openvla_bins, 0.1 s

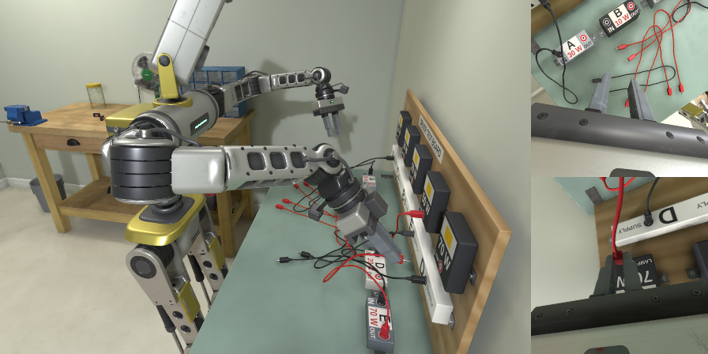R 229 137 590, 64 76 8, 39 -41 83, 12. L 252 -164 1203, 25 97 6, -86 25 -44, 27. Base. Camera 1474, -3 -90 -44

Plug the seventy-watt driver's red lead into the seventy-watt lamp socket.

137 130 127 128 121 124 0 128 128 128 128 128 128 62 128 128 128
